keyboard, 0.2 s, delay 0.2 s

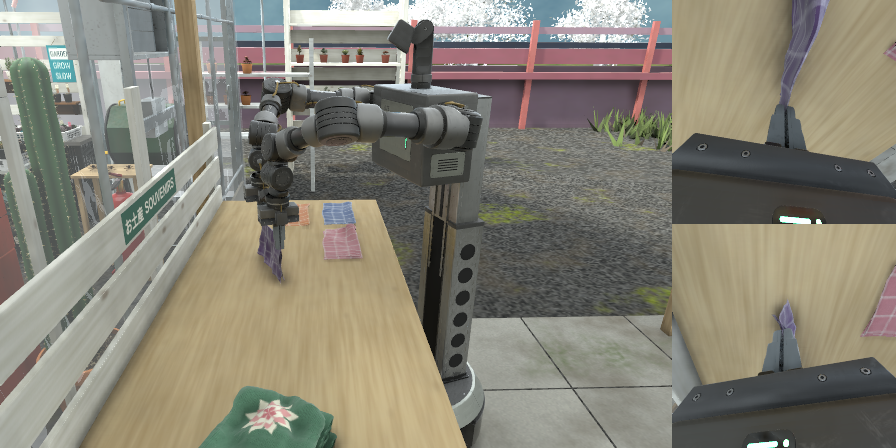R -239 560 1501, 0 100 0, 94 0 34, 2. L -163 560 1295, 0 100 0, 94 0 35, 2. Base. Camera 1486, 0 36 93, 100 0 0

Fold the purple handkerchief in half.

R> d3 f2 w1 j1 x1 L> d3 f1 w1 j1 x1
